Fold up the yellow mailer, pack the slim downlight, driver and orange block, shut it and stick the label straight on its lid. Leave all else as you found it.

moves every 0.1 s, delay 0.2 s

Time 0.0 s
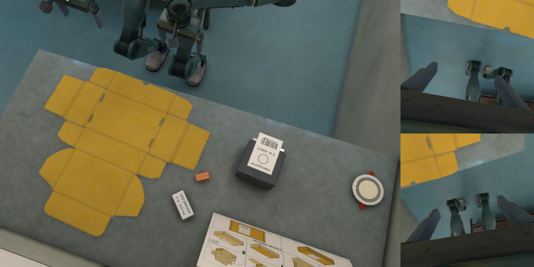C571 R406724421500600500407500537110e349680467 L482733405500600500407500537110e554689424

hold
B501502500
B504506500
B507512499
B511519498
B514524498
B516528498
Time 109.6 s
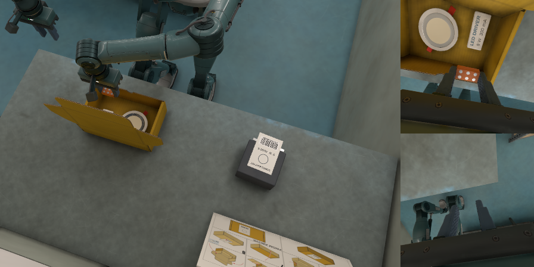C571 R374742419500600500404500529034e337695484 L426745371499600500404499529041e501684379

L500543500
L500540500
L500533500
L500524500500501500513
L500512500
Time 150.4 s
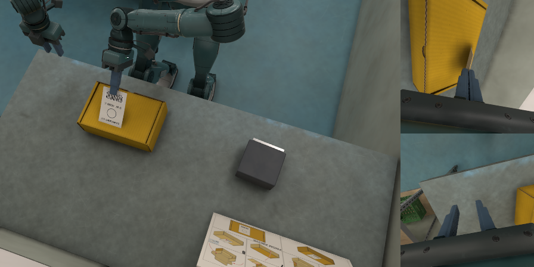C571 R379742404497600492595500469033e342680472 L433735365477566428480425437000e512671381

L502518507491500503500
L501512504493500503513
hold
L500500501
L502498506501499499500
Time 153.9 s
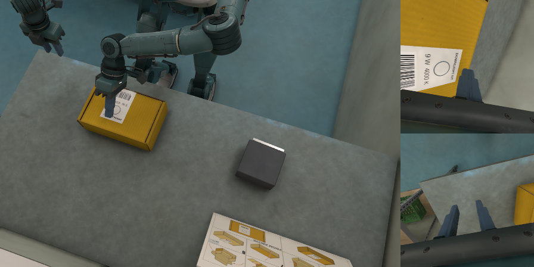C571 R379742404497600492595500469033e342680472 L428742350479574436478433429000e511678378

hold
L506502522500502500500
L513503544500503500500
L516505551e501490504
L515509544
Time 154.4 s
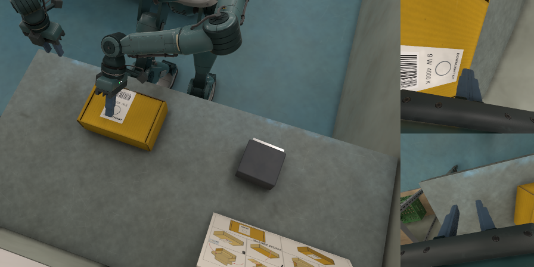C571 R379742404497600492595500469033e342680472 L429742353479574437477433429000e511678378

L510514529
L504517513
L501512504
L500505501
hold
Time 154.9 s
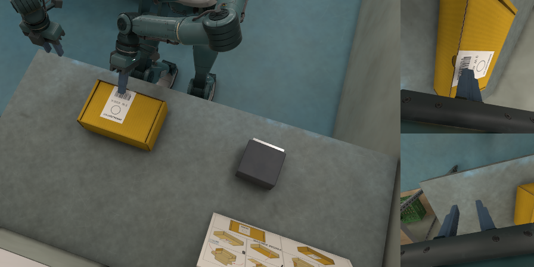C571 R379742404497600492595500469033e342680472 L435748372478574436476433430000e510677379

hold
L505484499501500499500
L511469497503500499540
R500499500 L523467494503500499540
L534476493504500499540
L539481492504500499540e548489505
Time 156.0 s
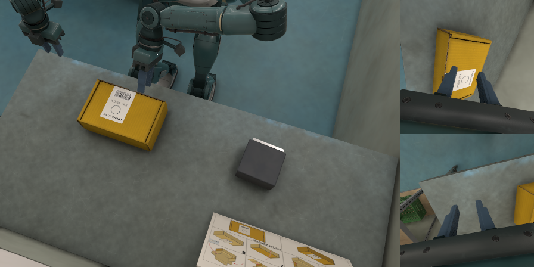C571 R379742404497600492595500469033e342680472 L455732368479579442474439425039e540669383

L523491496
L508497498
hold
hold
L481506495498500500492e479495492
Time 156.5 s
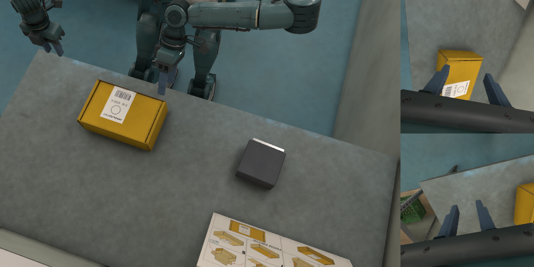C571 R379742404497600492595500469033e342680472 L472725365481582446473442423066e557671389

L462513490497500501500e460495485
L454516488497500501492e452499483
L455515489497500501500e452502486
L456515489496500502492
L455516488496500502500
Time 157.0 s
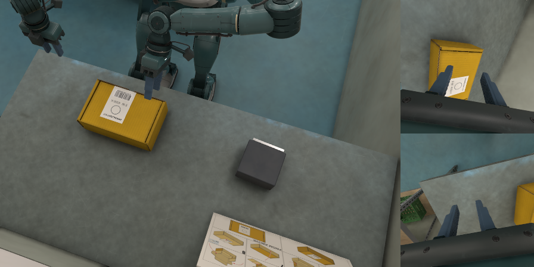C571 R379742404497600492595500469033e342680472 L462728362481580444474440424054e544670383

L455515488496501502492
L456516489496501501500
L463523490497500501492
L473530492498500501500
L486526495499500501492
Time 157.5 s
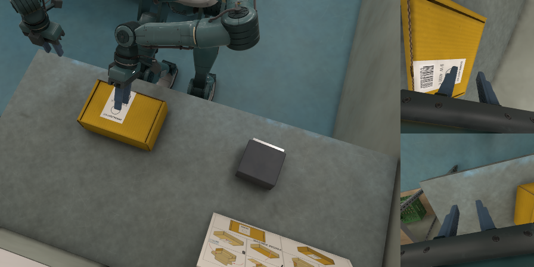C571 R379742404497600492595500469033e342680472 L438736356479576439475435428037e519675379

L495516498
L499511499499500501492e497502500
L500514499e497505499
L499512497501500500495e499504499
Le499505499
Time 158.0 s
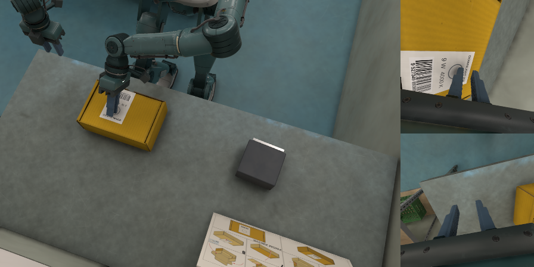C571 R380742404497600491595500469033e342680472 L429747354478574436476432430012e510680378

L500509496501500499497
hold
L500507496500500500500
L500504497
L501496500
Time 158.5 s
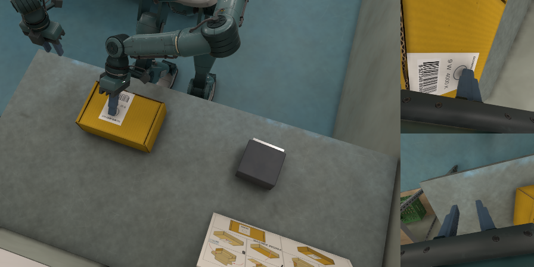C571 R379742404497600492595500469033e342680472 L428748354478574436476433430000e510681378

L503490505
L507491517
L509500524
L506511517
L502515507
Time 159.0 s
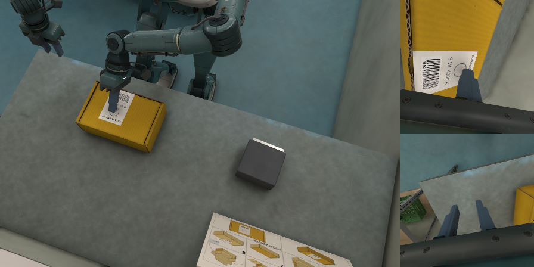C571 R379742404497600492595500469033e341680472 L429746355478574436476433430000e511679378

L501510503
L501504503
L501496505
L503490510
L507490519
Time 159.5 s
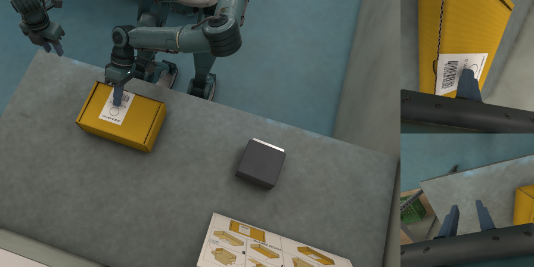C571 R379742404497600492595500469033e342680472 L431748362478573435476432431000e511680378

L509500523
L506510516
L502515508
L500510503
Le498499500
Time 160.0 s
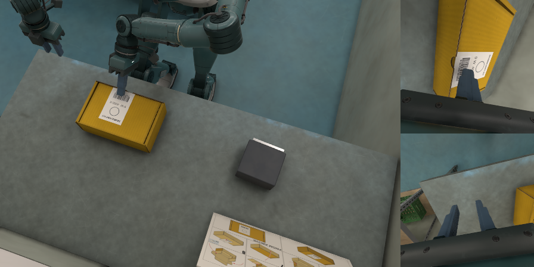C571 R379742404497600492595500469033e342680472 L435748370478574436476433430000e511678378

hold
hold
L505486500503500499500
L513468499504500499540
L527463496503500499540
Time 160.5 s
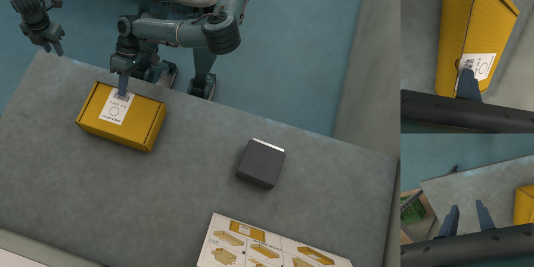C571 R379742404497600492595500469033e342680472 L435749370478573435476432431000e510678378

L540473495504500499540
L546479493504500499540
L546480494503500499540e556492510
L546480494503500498540e555494514
L547480494503500498500e555499517
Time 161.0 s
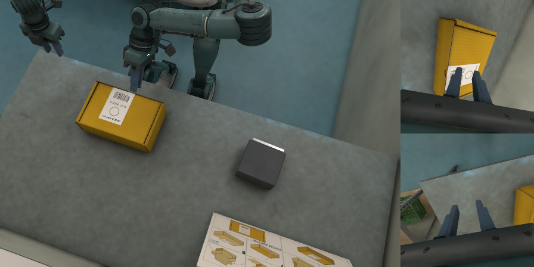C571 R379742404497600492595500469033e341680472 L451734369479578441475437426025e532671381

L547480494503500499500e554503521
L543482495503500499500
L526489497
L509496498
hold
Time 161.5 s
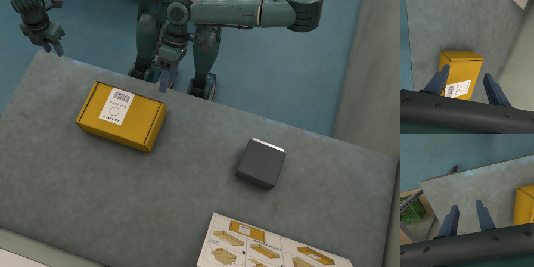C571 R379742404497600492595500469033e342680472 L473724366480581445473441424065e561671391

hold
hold
hold
hold
hold
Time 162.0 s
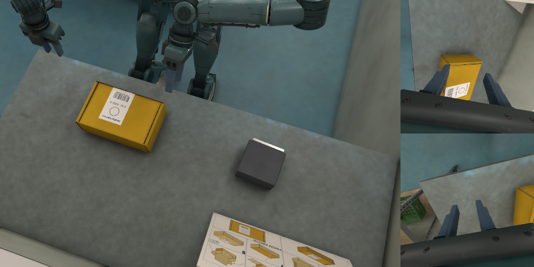C571 R379742404497600492595500469033e342680472 L478722365481582445473442423065e563672392

hold
hold
hold
hold
hold
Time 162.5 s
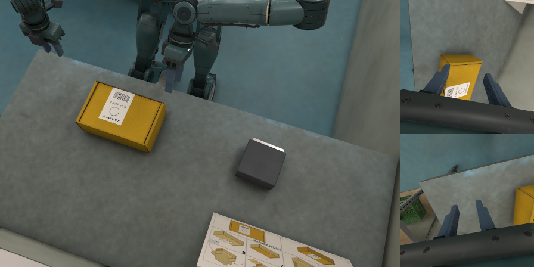C571 R379742404497600492595500469033e342680472 L478722365481581445473442423065e563672392

done
